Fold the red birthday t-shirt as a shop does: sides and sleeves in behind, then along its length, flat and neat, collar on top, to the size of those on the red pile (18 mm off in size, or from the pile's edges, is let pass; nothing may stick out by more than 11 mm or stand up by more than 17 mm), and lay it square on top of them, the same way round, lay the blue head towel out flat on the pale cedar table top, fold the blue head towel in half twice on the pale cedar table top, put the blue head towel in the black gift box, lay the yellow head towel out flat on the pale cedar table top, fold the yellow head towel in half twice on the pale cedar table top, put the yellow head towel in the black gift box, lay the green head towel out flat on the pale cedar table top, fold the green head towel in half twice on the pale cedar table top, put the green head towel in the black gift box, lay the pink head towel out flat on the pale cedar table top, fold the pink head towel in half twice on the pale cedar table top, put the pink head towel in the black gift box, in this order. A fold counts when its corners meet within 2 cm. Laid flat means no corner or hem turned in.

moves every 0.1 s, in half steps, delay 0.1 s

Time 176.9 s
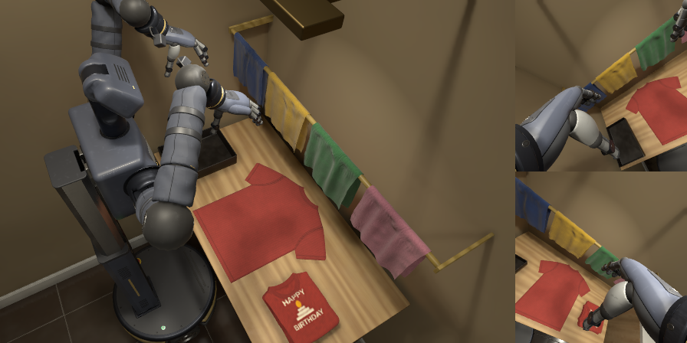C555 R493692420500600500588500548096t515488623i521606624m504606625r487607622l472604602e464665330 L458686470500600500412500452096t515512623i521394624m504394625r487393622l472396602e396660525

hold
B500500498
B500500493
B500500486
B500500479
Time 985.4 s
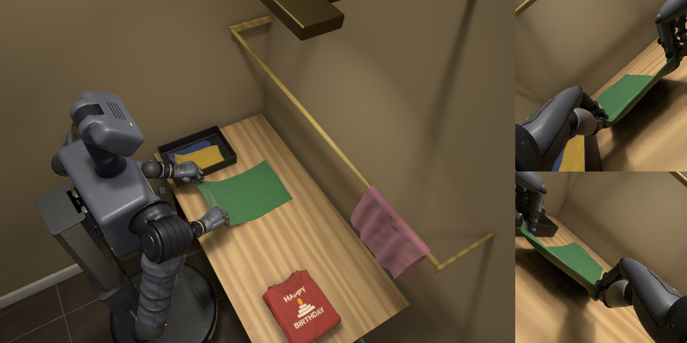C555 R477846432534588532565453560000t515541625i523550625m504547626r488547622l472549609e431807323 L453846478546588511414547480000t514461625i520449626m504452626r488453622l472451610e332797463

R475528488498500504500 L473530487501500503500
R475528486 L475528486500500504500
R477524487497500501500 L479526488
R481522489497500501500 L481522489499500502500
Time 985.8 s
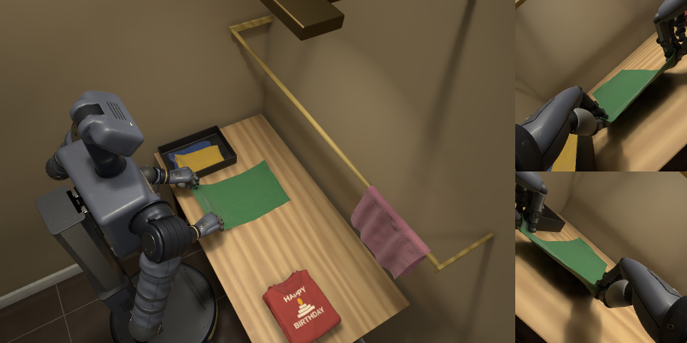C555 R471852430533589530566455561000t515541625i523550626m504547626r488547622l472549609e427805321 L448852475544589511413545480000t514461625i520449626m504452626r488453622l472451610e329796458

R487516494 L485516493499500502500
R491512496499500502500 L491510496
R495506497 L496506498
L498502499
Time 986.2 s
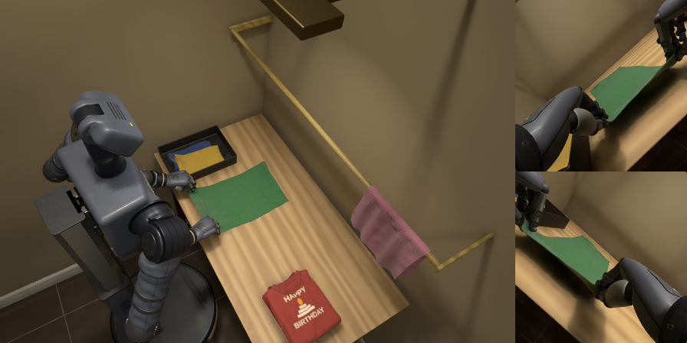C555 R469855428532590530566456561000t515541624i523550626m504547626r488547622l472549609e426804321 L445855474543590511413544480000t514461625i520449626m504452626r488453622l472451610e329796456

hold
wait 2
R499502497 L498502499
R497504496 L496504498
R495506496 L495506497
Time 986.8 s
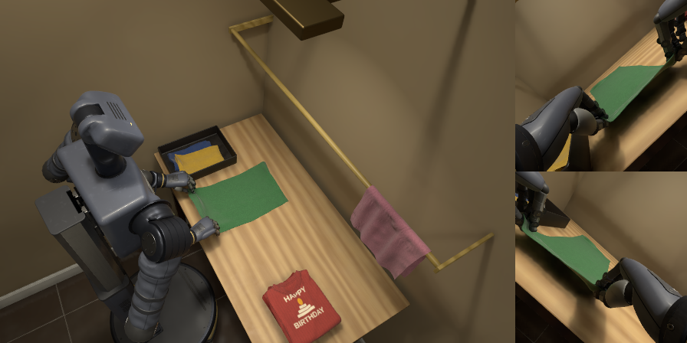C555 R468856428532590529566456561000t515541624i523550626m504547626r488547622l472549609e426804321 L444856473543590510413544480000t514461625i520449626m504452626r488453622l472451610e328796456

R494508495 L491508496499500502500
R490512493500498500500e505498494 L489512495
R488514492e505498494 L487516494
R490514493 L487516494
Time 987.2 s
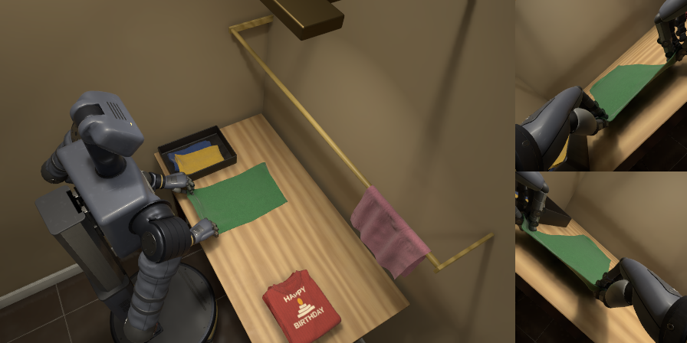C555 R467858427532590530566456562000t515541624i523550626m504547626r488547622l472549609e426804320 L443858472542590510412544480000t514461625i520449626m504452626r488453622l472451610e328795454

R492516494 L489516495498498499500
R491514496 L491514496
R493512497 L493512497
R495508496 L495508497
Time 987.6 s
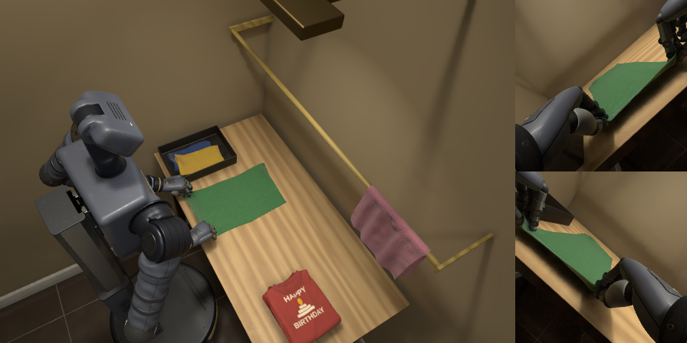C555 R465861426532590530566456562000t515541624i523550626m504547626r488547622l472549609e426804320 L441861471543590510413544479000t514461625i520449626m504452626r488453622l472451610e327795451

R497506496 L496506498
hold
R500502500 L497502501
hold
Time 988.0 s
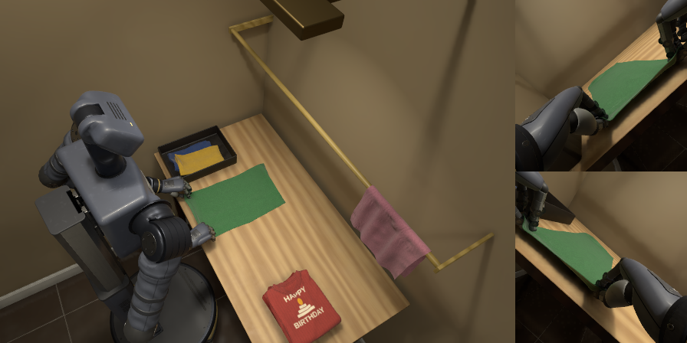C555 R464862425532590530566456562000t515541624i523550626m504547626r488547622l472549609e426803319 L440862471543590510413544479000t514461625i520449626m504452626r488453622l472451610e327795450

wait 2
R502498501 L502500501
L504498502m501505497
R504498502t501514495i497493497m501498498r499502500l500502500 L504498502t502484494i500509497m501502498r500498500l500498500
R505498504500498500500t500506498i498498499m500502499r499504500l500505500 L504498500t502492497i501503498m500498499r500496500l500495500
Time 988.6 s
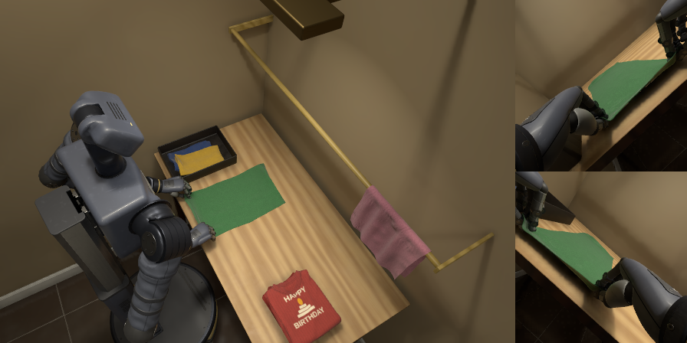C555 R464862426532590530566456562000t515541624i523550626m504547626r488547622l472549609e426804320 L440862471543590510413544479000t514461625i520449626m504452626r488453622l472451610e327795451

R505498504t500494500i499509500m500512500r500510500l499510500 L506498501502500501500t501505499i501492500m500488500r500490500l500490500
R505496503t500499500i499504500m500506500r500505500l500505500 L506496501t501499499i500497500m500494500r500494500l500495500
R504496502t501491500i498511498m500513500r500511500l500509500 L506496501t501508499i500489498m500487500r500492499l500491500
Rt500497500i499505499m500504500r500504500l501504500 L504496502t500503500i500495499m500497500r500496500l500496500
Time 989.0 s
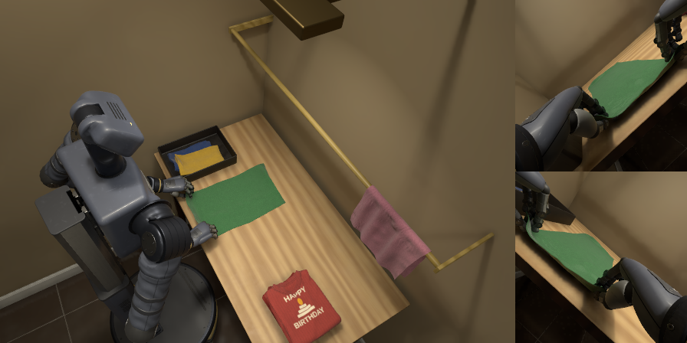C555 R466861426532590530565456562002t515538624i522555626m504556625r487555622l472557609e426804320 L441862471542590510412544479002t515462624i521445626m504444625r488445622l472443609e328796451

R499498502t500491500i500510500m500509500r500509500l500508500 L502496501t500509500i500490500m500492500r500490500l500491500
R500496500t500496500i500504501m500503500r500504500 Lt500504500i500496501m500497500r500494500
Rt500492500i500507501m500507500r500508500l500509500 L498498499t500508500i500493500m500493500r500491500l500492500
R499498497t500497500i500502500m500502500r500504500l500504500 L496496498t500503500i500497500m500497500r500497500l500496500
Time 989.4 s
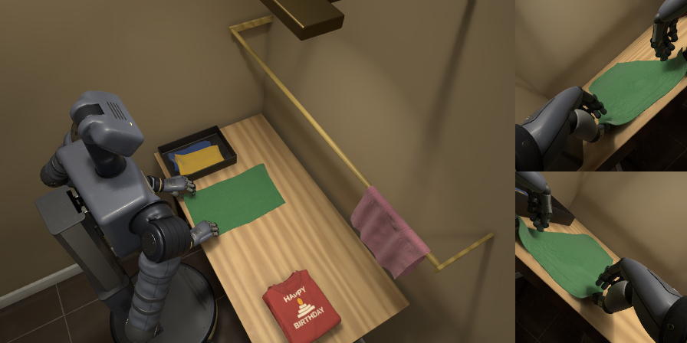C555 R466861427532590530565456562018t515531624i521564625m504564625r487563622l472564609e426804320 L442861471542590510412544479018t515469624i521436625m504437625r488437621l472435610e328796451

R497498496t500493500i500506500m500506500r500507500l500507500 L496496498t500507500i500494500m500494500r500494500l500494500
R495498496t500497500i500503500m500502500r500503500l500503500 L494498499t500503500i500497500m500497500r500497500l500497500
R494496495t500493500i500507500m500507500r500506500l500507500 L492498498t500507500i500494500m500494500r500494500l500494500
R492496494t500497500i500503500m500503500r500502500l500503500 L490496498t500504500i500497500m500497500r500497500l500497500
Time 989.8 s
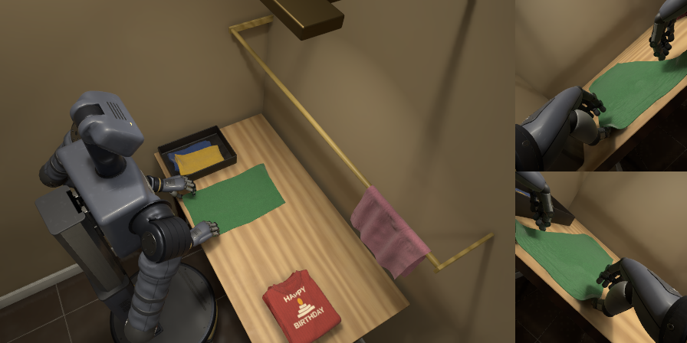C555 R465860426532590530565456562030t515524624i521569626m504569625r487570622l472572609e426803319 L440860471542590510412544479030t515476624i521431625m504430625r488430621l472428610e327795451

R489496490t500495500i500504500m500504500r500504500l500504500 L486496496t500504500i500496500m500496500r500496500l500496500
R484496486m500502500 L480496495
R483496483t500498500 L478496494
R484494486 L480494495
